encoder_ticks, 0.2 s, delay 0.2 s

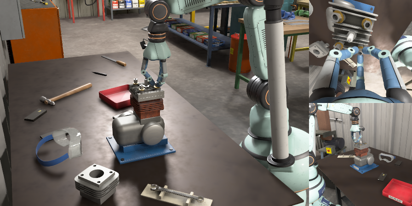R joints -34 -2 98 -6 76 -169, 334 208 267, 0 0 -100, -92 -40 0, 11, tips 0 -14 146, 11 7 145, -13 6 146. Torso joints 207. Base. Camera -63 1305 711, 32 -85 -41, -94 -35 0
1662,2024,3162,1982,2910,129,11,0,-14,146,11,7,145,-13,6,146,207,0,0,2048

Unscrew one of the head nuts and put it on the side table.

1662,2024,3161,1982,2911,131,24,0,-19,147,17,9,146,-17,10,146,207,0,0,2048
